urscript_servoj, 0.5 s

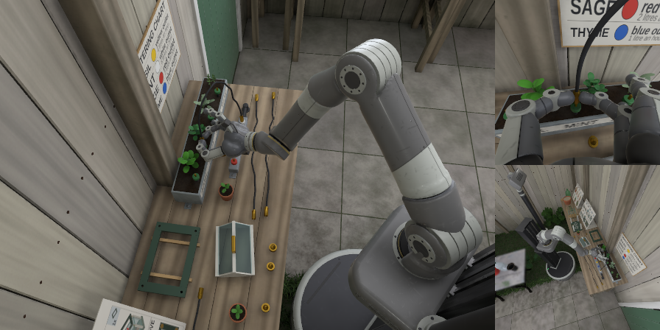R joints 15 48 16 116 -14 -57 104, 763 93 142, 86 38 -34, 40 -92 0, 6, tips 0 -17 158, 30 94 177, 0 12 161, -30 94 177. Torso joints 796. Base. Camera 164 471 1150, 36 -35 -87, -73 -68 -3
servoj([0.2643, 0.8358, 0.2708, 2.0212, -0.2418, -1.0031, 1.8102])
rq_move(245)
set_thumb([0.000, -0.017, 0.158])
set_index([0.030, 0.094, 0.177])
set_middle([0.000, 0.012, 0.161])
set_ring([-0.030, 0.094, 0.177])
set_torso([0.796])
set_base([0.000, 0.000, 0.0000])

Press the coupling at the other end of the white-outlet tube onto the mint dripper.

servoj([0.2521, 0.8917, 0.2562, 1.9965, -0.2303, -1.0350, 1.8053])
rq_move(255)
set_thumb([0.000, -0.004, 0.150])
set_index([0.030, 0.095, 0.177])
set_middle([0.000, -0.010, 0.146])
set_base([0.000, 0.000, 0.0004])
